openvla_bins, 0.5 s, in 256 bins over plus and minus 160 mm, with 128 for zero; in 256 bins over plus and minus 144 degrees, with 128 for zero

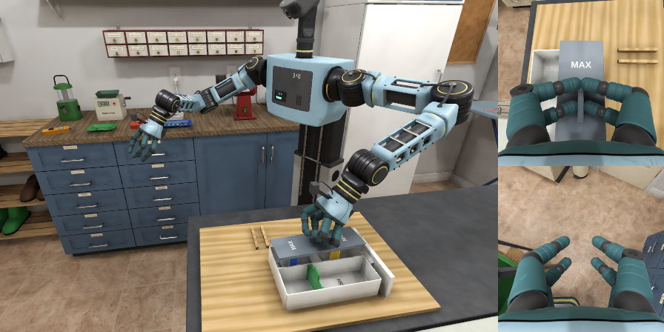R -403 -43 1042, -50 87 -1, -63 -35 69, 30, tips 19 -23 131, 19 23 131, -19 24 131, -19 -23 131. L 141 177 693, -59 79 17, -21 -35 91, 0, tips 19 7 108, 19 -7 108, -19 -10 109, -19 10 109. Base. Camera 571, 0 -89 -45

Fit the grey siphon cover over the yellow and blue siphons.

128 128 128 128 128 128 68 128 128 128 128 128 128 128 128 128 128 128 128 128 130 129 128 128 128 0 128 128 128 128 128 128 128 128 128 128 128 128 128 128 128
